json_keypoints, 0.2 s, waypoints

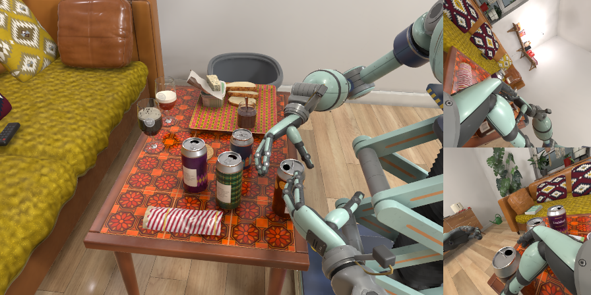R 417 10 130, -25 77 -58, 95 31 0, 96, tips 15 -10 124, 22 104 125, 4 105 125, -12 105 122. L 361 155 208, -34 -94 7, -94 34 1, 96, tips 15 12 123, 21 -104 125, 4 -106 126, -13 -107 122. Camera 508 632 641, 8 -80 -60, -99 -11 1
{"right": {"points": [446.9, -82.3, 200.4, 361.6, -7.6, 130.4, 471.9, 28.3, 130.5], "thumb": [15.2, -10.2, 123.6], "index": [21.6, 104.0, 124.8], "middle": [3.6, 104.8, 125.5], "ring": [-12.3, 105.1, 121.6]}, "left": {"points": [401.4, 267.5, 199.6, 306.0, 174.8, 208.1, 415.0, 135.1, 207.2], "thumb": [15.5, 12.2, 122.7], "index": [21.1, -103.9, 124.8], "middle": [4.0, -106.4, 125.7], "ring": [-12.6, -107.1, 122.0]}}

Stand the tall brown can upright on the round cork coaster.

{"right": {"points": [440.9, -68.1, 182.8, 355.8, 6.7, 112.6, 466.1, 42.4, 112.7], "thumb": [15.2, -7.2, 124.6], "index": [21.4, 102.3, 125.7], "middle": [4.6, 104.8, 125.5], "ring": [-12.3, 102.1, 121.6]}, "left": {"points": [401.6, 267.2, 200.0, 306.2, 174.5, 208.5, 415.2, 134.9, 207.7], "thumb": [15.4, 12.3, 122.7], "index": [21.1, -105.8, 124.7], "middle": [4.0, -105.7, 125.6], "ring": [-12.5, -107.1, 122.1]}}
